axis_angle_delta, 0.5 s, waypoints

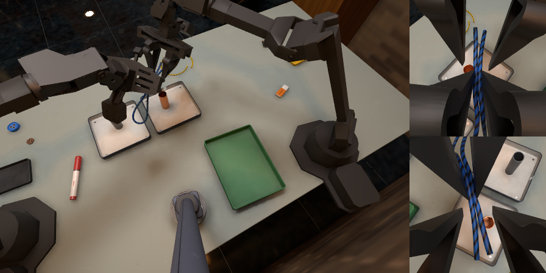R 349 -13 990, -31 38 -87, 76 65 2, 32. L 323 8 1003, 46 -40 -80, -66 -75 -1, 7. Camera -99 -18 1448, 43 -13 -89, -28 -96 0

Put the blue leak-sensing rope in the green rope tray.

right position: 0.3 -0.1 0.8; rotation: 0.61 -0.62 -0.50 0.4; gripper: 3.0
left position: 0.0 0.0 0.0; rotation: 0.68 -0.11 0.73 0.1; gripper: 0.2
